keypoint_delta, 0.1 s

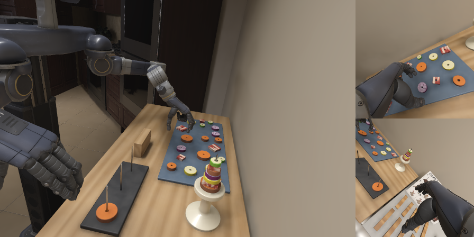R -199 269 269, 0 100 1, 98 0 18, 96, tips 15 -12 123, 21 106 124, 4 106 125, -13 107 122, -28 104 102. L 56 418 808, 0 99 -15, -100 0 -1, 67, tips 15 -6 125, 24 -87 125, 6 -88 125, -10 -40 66, -22 -39 59. Base. Camera 542, 5 42 91, 99 -12 0

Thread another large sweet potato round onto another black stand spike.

R500500500500500500500500500 L524516545496501505505501505t500500500i500500500m500499500r500500500l500500500 B500500500
